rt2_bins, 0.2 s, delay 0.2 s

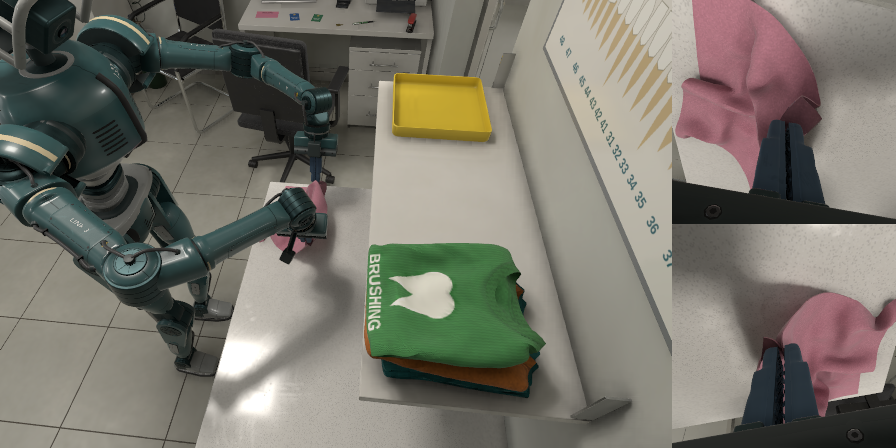R 547 -133 1023, -1 34 -94, -100 0 1, 4. L 549 77 1020, -2 -33 -94, 100 -4 0, 1. Base. Camera 663 -710 1813, -5 62 -78, 100 7 0

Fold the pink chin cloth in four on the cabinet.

0 128 118 116 128 128 128 255 125 117 115 128 128 129 255 128 128 128
